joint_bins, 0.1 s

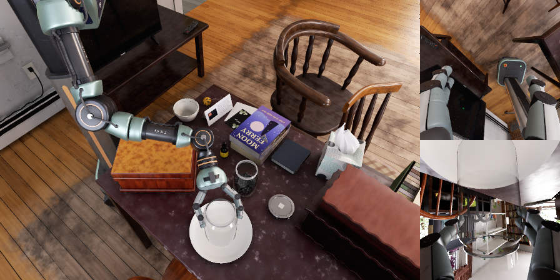R joints 3 36 72 -28 -68 2, 440 -707 116, 12 -88 -46, 99 14 0, 90, tips 0 -54 145, 12 53 146, -12 54 146. L joints -13 138 121 -53 55 -65, 411 362 394, 0 0 -100, 0 -100 0, 126, tips 0 75 145, 12 -74 147, -12 -74 147. Torso joints 770. Camera 403 -1024 888, 4 62 -79, 99 -11 -4

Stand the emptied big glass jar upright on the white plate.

127 128 129 129 127 128 183 128 123 128 128 132 128 128 132 128 128 127 128 128 128 128 255 128 128 128 128 128 128 128 128 128 128
